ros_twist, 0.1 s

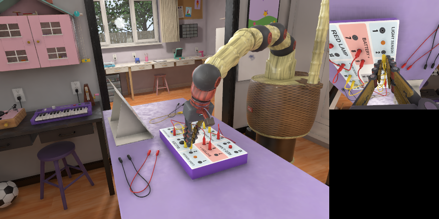R 697 476 107, 11 -35 -93, 97 24 3, 11. Base. Camera 847 1167 490, -8 -94 -34, -99 11 -6

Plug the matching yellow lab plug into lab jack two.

twist: {linear: {x: 0.007, y: -0.005, z: -0.011}, angular: {x: 0.03, y: 0.01, z: 0.00}}
gripper: {position: 0.006}
cmd_vel: {linear: {x: 0.000, y: 0.000}, angular: {z: 0.00}}
